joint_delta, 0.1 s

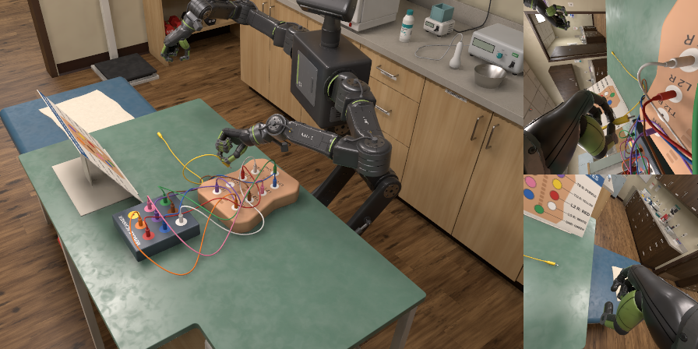R joints 97 72 -75 111 73 -85 47, 481 -349 1109, 0 1 -100, 99 -17 0, 11, tips 18 28 106, 18 66 108, 6 43 74, -10 40 66, -21 39 59. L joints 95 75 -99 133 43 -36 -13, 483 219 1044, 79 19 -59, -24 97 -1, 0, tips 17 -37 107, 21 -51 108, 6 -45 63, -10 -43 56, -22 -42 51. Torso joints 426. Base. Camera 799 1439 1989, -28 -73 -62, -94 34 1

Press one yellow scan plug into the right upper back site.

R499498499498499500499501t500500500i500500500m500500500r500500500l499500500 L453533484486440577475500t501492496i500507496m500500501r500500500l500500500 B500500500
